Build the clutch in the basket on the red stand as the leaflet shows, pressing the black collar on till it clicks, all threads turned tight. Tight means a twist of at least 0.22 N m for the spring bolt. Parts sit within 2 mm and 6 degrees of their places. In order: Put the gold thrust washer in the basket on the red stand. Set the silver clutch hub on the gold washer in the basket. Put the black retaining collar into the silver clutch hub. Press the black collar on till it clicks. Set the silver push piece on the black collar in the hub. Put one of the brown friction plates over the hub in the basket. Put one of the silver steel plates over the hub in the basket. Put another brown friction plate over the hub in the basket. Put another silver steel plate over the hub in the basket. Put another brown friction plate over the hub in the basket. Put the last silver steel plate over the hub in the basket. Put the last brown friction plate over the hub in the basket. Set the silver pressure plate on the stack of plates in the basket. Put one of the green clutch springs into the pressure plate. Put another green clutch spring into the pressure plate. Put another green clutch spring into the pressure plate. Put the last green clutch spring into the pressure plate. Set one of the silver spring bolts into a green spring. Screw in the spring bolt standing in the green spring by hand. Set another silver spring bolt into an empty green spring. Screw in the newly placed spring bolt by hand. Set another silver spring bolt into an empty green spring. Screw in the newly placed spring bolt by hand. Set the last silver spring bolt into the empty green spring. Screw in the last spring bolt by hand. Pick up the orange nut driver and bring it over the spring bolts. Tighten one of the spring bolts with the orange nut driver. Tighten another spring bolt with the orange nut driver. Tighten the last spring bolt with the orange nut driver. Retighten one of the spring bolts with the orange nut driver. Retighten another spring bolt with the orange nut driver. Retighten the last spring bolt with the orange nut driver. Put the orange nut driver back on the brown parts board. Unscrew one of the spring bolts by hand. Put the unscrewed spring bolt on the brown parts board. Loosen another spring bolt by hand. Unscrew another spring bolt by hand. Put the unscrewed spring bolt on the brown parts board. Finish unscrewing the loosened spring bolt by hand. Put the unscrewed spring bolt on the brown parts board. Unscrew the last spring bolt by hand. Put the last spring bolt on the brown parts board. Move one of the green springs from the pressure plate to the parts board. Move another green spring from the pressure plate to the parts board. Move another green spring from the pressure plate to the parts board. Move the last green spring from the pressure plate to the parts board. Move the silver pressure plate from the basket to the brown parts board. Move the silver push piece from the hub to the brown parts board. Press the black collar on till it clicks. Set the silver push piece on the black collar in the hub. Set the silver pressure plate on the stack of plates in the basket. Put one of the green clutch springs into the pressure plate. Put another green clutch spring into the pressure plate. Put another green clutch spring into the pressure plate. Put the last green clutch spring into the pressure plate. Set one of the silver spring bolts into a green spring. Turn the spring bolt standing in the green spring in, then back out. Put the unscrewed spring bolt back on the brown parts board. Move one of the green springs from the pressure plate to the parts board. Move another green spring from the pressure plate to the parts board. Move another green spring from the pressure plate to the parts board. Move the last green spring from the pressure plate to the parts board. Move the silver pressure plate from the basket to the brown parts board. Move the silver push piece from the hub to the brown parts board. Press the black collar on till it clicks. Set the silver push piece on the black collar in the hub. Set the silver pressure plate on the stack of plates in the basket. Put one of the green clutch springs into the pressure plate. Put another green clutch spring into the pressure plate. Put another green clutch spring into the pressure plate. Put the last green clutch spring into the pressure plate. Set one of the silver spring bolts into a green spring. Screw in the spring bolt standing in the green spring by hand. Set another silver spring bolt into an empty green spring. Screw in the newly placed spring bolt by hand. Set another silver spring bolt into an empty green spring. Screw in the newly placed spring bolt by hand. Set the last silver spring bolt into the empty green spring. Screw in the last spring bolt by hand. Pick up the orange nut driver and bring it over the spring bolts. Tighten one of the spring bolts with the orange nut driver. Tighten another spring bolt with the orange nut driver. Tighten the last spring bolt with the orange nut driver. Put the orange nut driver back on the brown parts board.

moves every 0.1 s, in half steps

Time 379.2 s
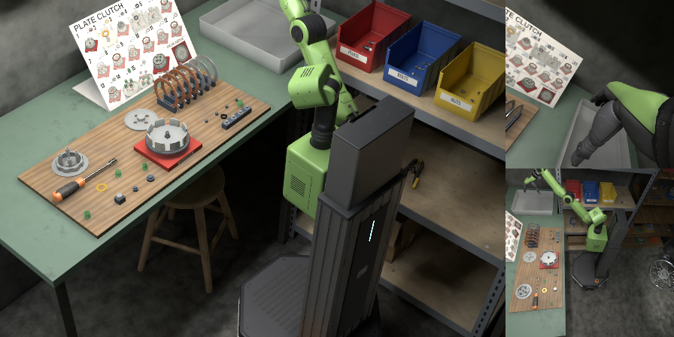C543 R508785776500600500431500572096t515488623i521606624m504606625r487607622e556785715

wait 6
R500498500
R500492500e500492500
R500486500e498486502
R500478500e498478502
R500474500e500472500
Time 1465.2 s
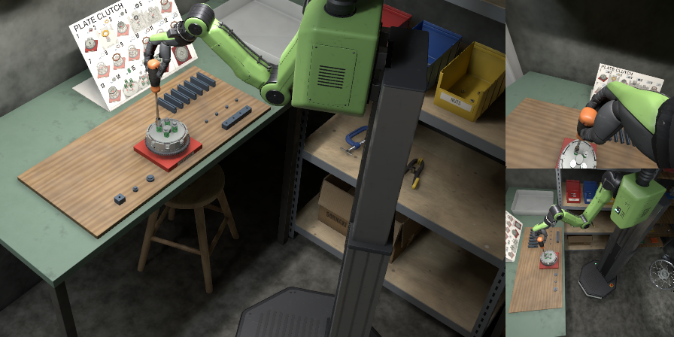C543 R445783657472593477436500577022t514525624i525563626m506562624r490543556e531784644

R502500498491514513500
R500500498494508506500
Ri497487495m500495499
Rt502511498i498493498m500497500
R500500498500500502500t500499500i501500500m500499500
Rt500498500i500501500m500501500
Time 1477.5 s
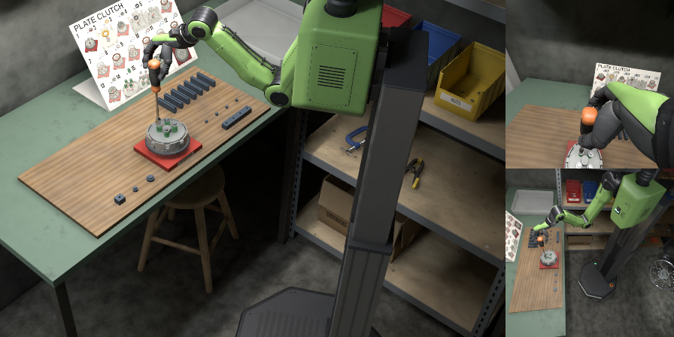C543 R445783657467591475440500580051t514513624i524579625m506579625r490542561e534785643

Rt501500500r500499505
Rr500499504
hold
R500500500502496498500
R498500500506492494500
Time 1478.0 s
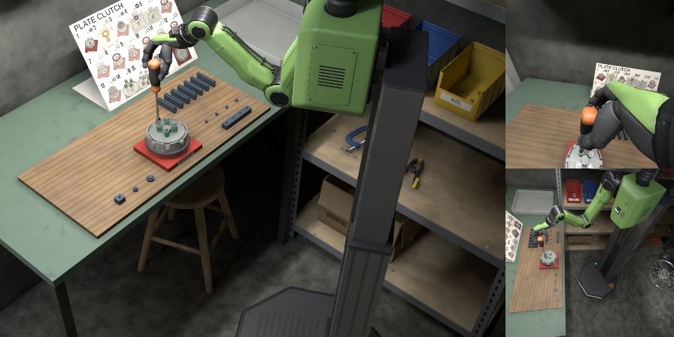C543 R445783657468591475439500580053t515513624i524581625m506581625r490540566e534785643

R496498498509486489500
R496498498513480485500
R496498498515476483500
R496498498517472483500
R496498496517470483500
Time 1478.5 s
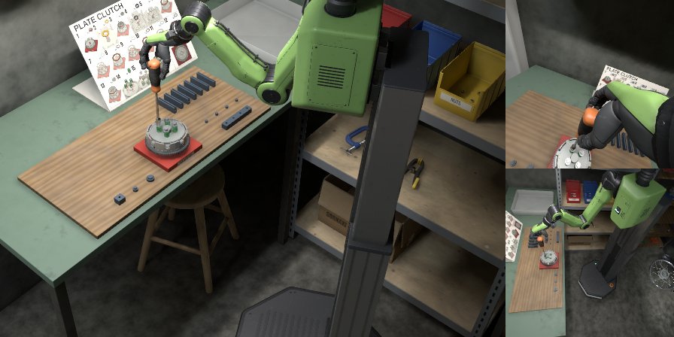C543 R444783657484597482426500567053t515513624i524581625m506581625r490540566e528783643

R496498496517470485500
R498500496519470487500
R498500496519468489500
R498500496520468491500
R498500496518468491500
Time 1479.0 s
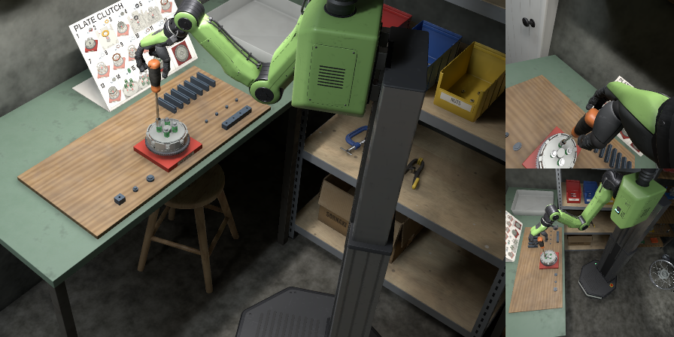C543 R444783657498600496410500544053t515513624i524581625m506581625r490540566e523781642

R498500496520468493500
R498498496520468493500
R500500496520468495500
R500500494520468495500
R502500494520468497500
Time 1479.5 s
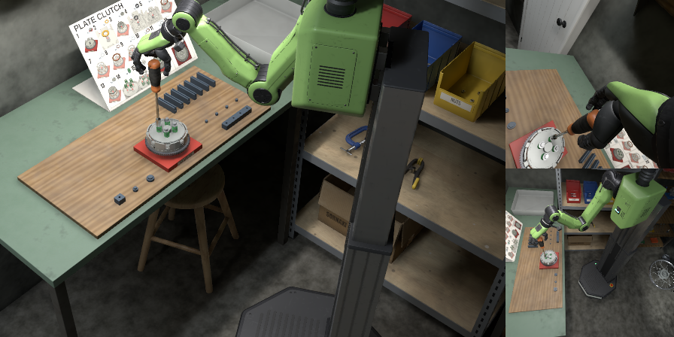C543 R444783657502599514401500517053t515513624i524581625m506581625r490540566e522781640

R500500496520470499500
R502502496522470499500
R502502496522468501500
R502500496522470501500
R502500496522470503500
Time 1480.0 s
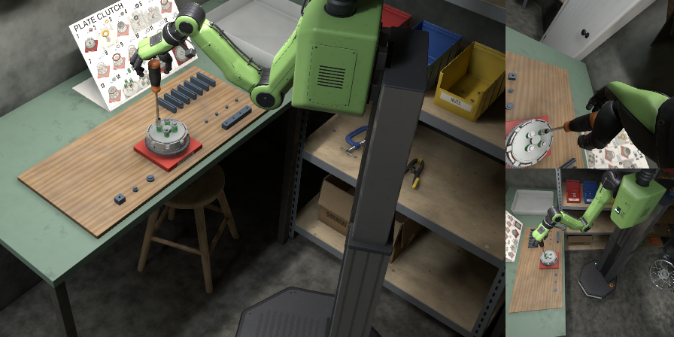C543 R444783656496594533401500489053t515513624i524581625m506581625r490540566e524783637

R504502494524470505500
R504504494524472507500
R504502496522474507500
R504502498522478507500
R502502498516484505500
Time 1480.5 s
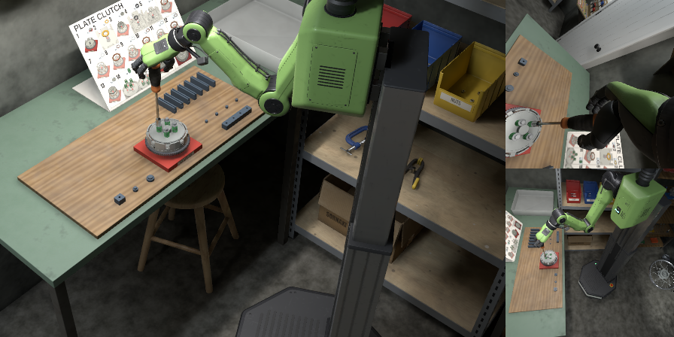C543 R444783656482585549406500466053t515513624i524581625m506581625r490540566e530786634

R502502498510490503500
hold
R500500500502498502500
hold
hold
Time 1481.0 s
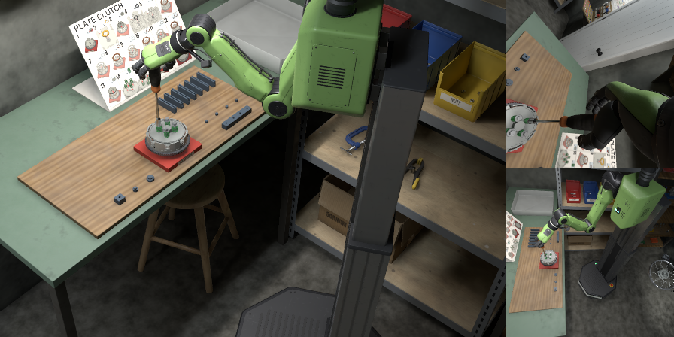C543 R444783656478582553408500461053t515513624i524581625m506581625r490540566e532787633

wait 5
Rt500506500i500495500m500495500
hold
Ri500495500m500495500
Rt500504500i500495500m500495500
Rt500503500i500495500m500495500
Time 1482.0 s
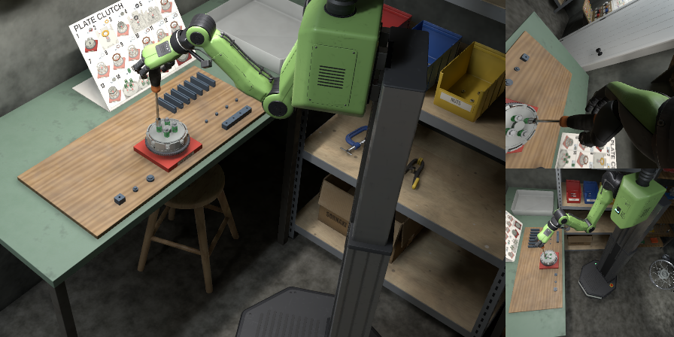C543 R444783656478582553408500461041t515519624i524574625m506574625r490540566e532787633

Rt500503500i500495500m500495500
Rt500504500i500495500m500495500
Rt500504500i500496500m500495500
Rt500504500i500495500m500495500
Rt500504500i500495500m500495500
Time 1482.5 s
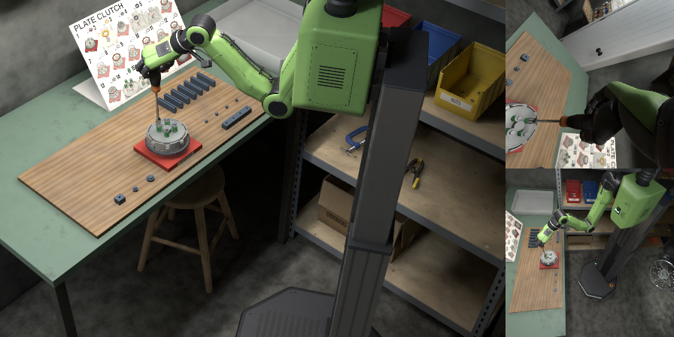C543 R444783656478582553408500461029t515523624i524567625m506567625r490540566e532787633

Rt500499500i500495500m500501500
Rt500506499i499498499m500497499
Rt502520495i499493498m500492497r500500498
Rt503531489i498488495m499486494r500500497
Rt502524493i499489497m499489496
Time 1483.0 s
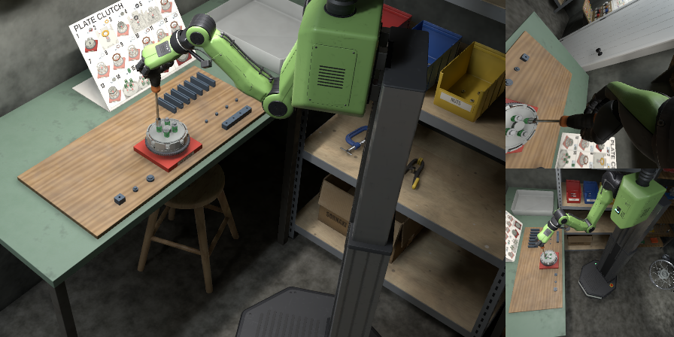C543 R444784656478582553408500461024t515527624i524565625m506565625r490541564e532787633

Rt502523493i498487496m499487495r500500497
Rt502523493m500487495r500500497
Rt502524492
Rt502525492i498486496r500500497
R500500500498502498500t502526491m500487494
R498500500496504498500t502527491m500486494r500501497
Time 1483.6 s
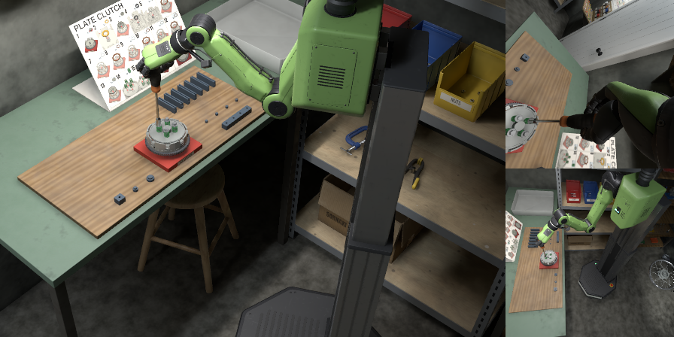C543 R444784656478582552408500462024t515526624i524565625m506565625r490541559e532786633

R498498502490510497500i498485495
R498498502486516495500t503528490m499486494r500501498
R498498502482518493500t503529490r500501499
R496498502480520493500t503530489m499485494
R496498502480522495500
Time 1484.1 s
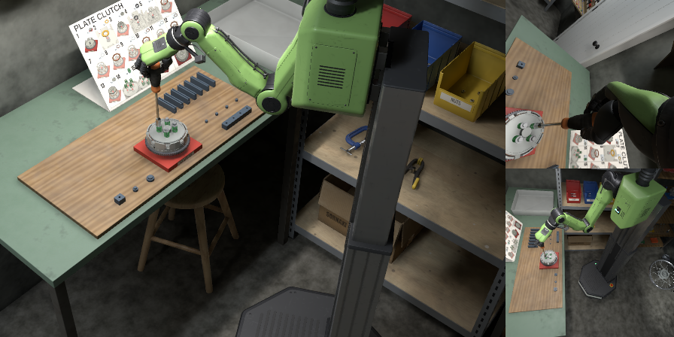C543 R444783656488589543403500474023t515526624i524565625m506565625r490542556e527785635

R498498502480524495500t503531488i498484494r499501499
R500498502482524497500m499485494
R498498502482524497500t503532488
R498498500482524499500i497484494
R498498500482524499500
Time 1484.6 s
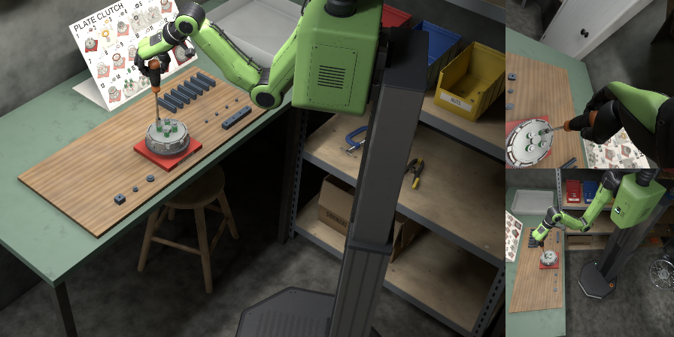C543 R444783657498596529400500495023t515526624i524564625m506564624r489543555e524782638

R498498500482524499500
R498498500482524501500
R500500500482526501500
R500500502482526501500
R500498502484526503500
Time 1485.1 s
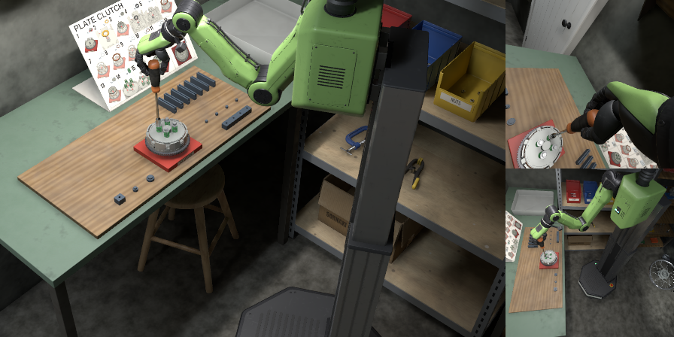C543 R444783657503599514401500517022t514526624i524564625m506564624r489543555e522781640

R498498500484524503500
R500500498484524505500
R500500498484526505500t505532487
R502500500484526507500
R500500500484526507500
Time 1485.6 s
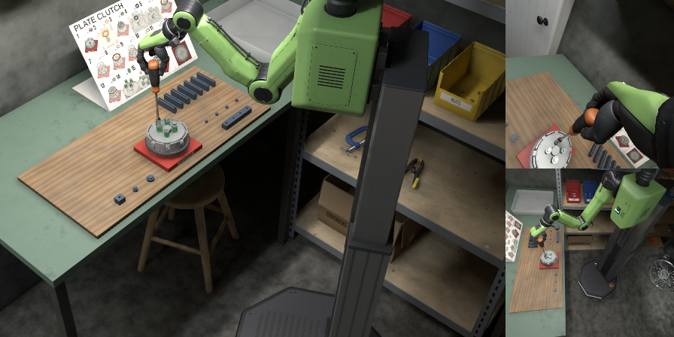C543 R444783657500600500408500539022t514527624i524564625m506564624r489543555e523781641

R500500500484524507500
R500500498484524507500
R502500498486522507500
R502500496490516507500
R500500496492510504500
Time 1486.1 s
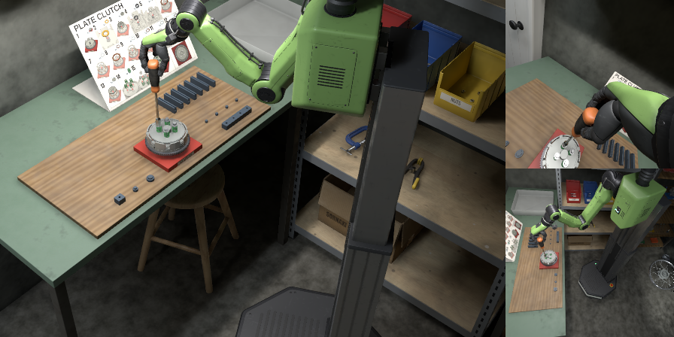C543 R444783657492599489417500556022t515527624i524564625m506564624r489543555e525782643

R498500496494508502500
R498500496494508502500
R500500496494508504500
R500500496494508504500
R500500496494508504500
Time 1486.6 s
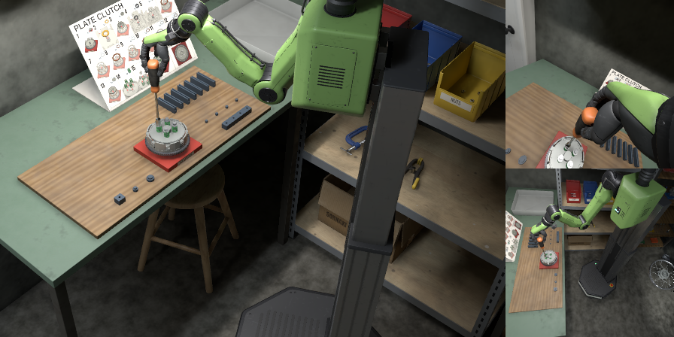C543 R444783657489598486421500561022t515527624i524564625m506564624r489543555e526782643

R500500496494508504500
R500500496494508504500
R500500496494508504500i497483493
R500500496494508504500
R500500496492512506500
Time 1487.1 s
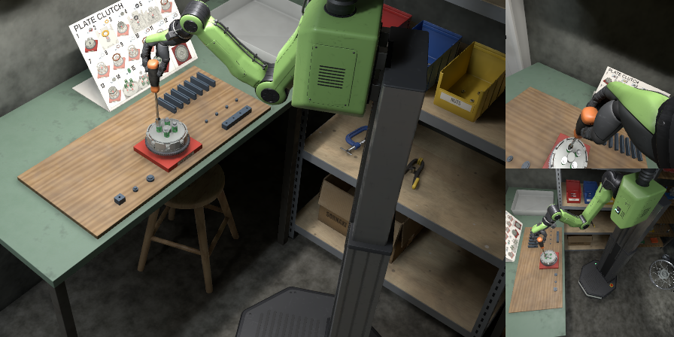C543 R444783658484597483426500567022t514527624i524564625m506564624r489543555e528783643

R500500496489518511500
R502500496487518511500
R502500496490512509500
R500500496492508506500
R498500494494508506500t507532488m500486496
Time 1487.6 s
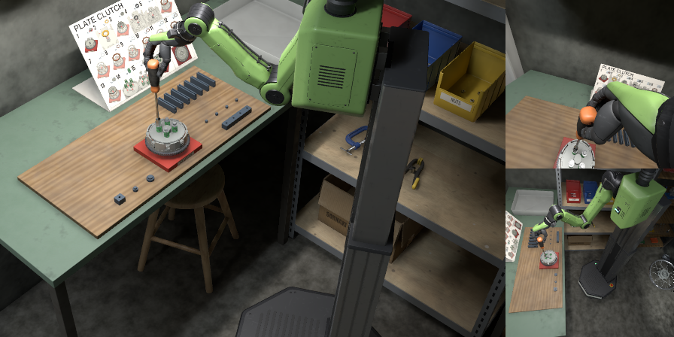C543 R445783658475594478434500575022t514527624i524564625m506564624r489543555e531784644

R498500494494506506500
R500500496494506506500
R502500496494508506500
R502500496492508506500
R500500496494506506500
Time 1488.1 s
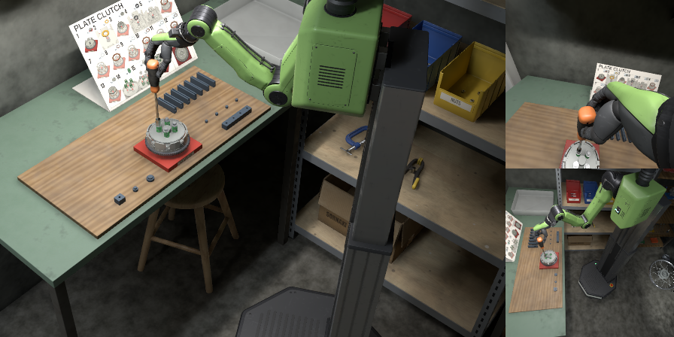C543 R445783658469592476439500579022t515527624i524564625m506564625r489543555e533785644

hold
R498500494
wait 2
Rt503517495i498491497m500493498
Rt501500500i500500501m500499500
Rt500499500i500501500m500501500
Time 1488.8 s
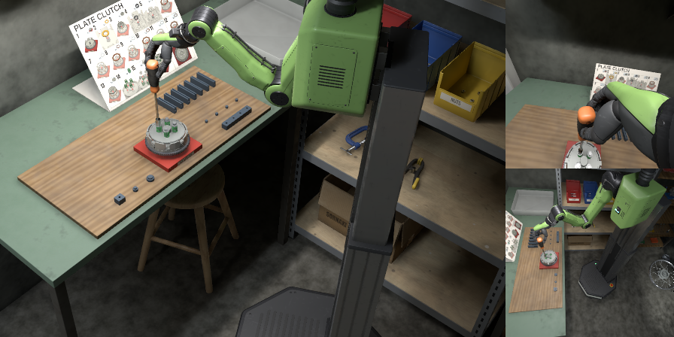C543 R445783657467591475440500580025t515525624i524566626m506564625r489543555e534785644

Rt500498500i500502500m500503500
Rt500497500i500504499m500504500
Rt500493499i500508499m500509500r500499502
Rt501488500i500513500m500514500r500499505
Rt501491500r500499506
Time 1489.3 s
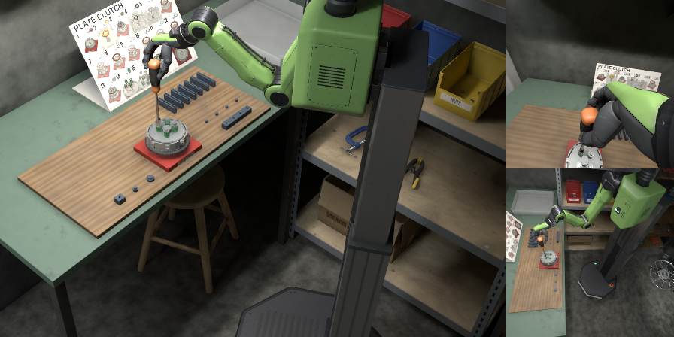C543 R445783657467591475440500580046t515516624i524577625m506577625r489542559e534785643

Ri499506500r501499505
Rr501499505
Rr501499504
Rr500499503
R500500500502498498500
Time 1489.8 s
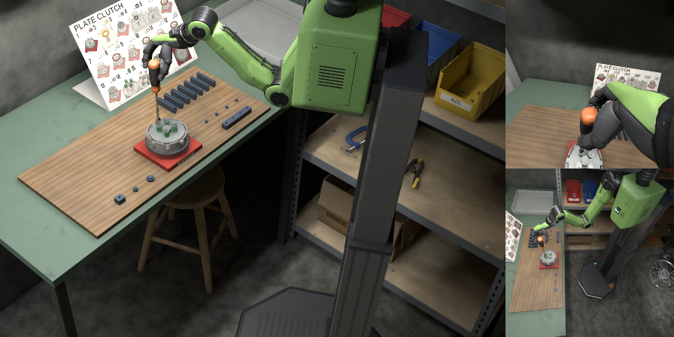C543 R445783657467591475440500580053t515513624i524580625m506581625r490540565e534785643

R498500500504496496500
R498500500508490492500
R496498498511484487500
R496498496515478485500
R496498496517474483500
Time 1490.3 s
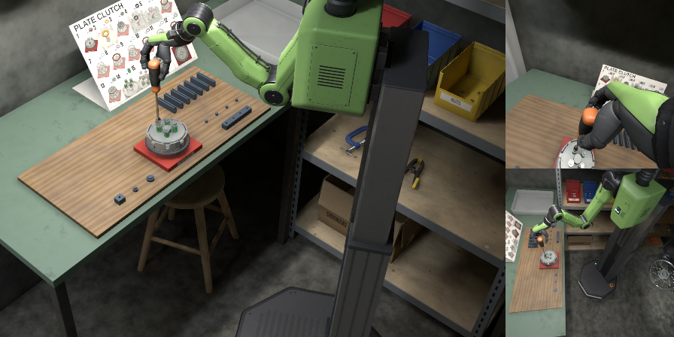C543 R444783657479596480430500571053t515512624i524580625m506581625r490540566e530784643

R496498498517472483500
R496498498517470483500
R496498496519470485500
R496498496519468489500
R498498496520468491500
